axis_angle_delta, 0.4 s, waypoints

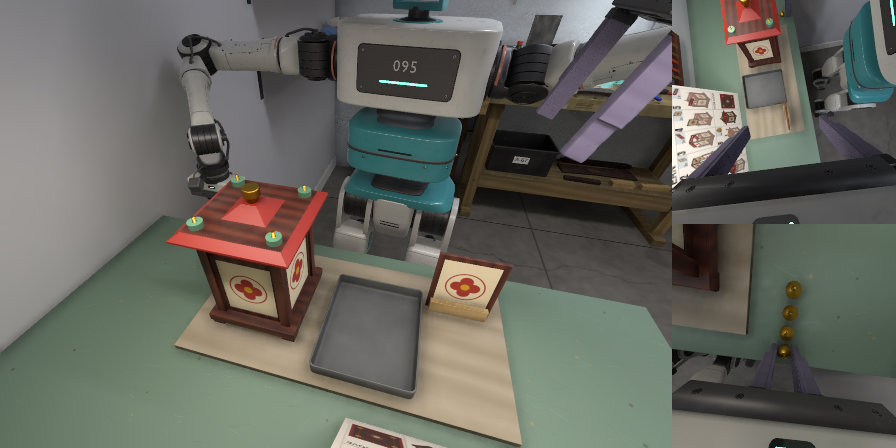R 345 -375 15, 0 -1 -100, 11 -99 1, 25. L 386 246 409, 3 -31 -95, -100 -8 0, 128. Base. Camera 840 122 552, -73 -28 -62, -37 93 1

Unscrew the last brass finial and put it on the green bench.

right position: -0.1 0.0 -0.2; gripper: 3.8
left position: 0.0 0.0 0.0
base: 0.0 0.0 0.0
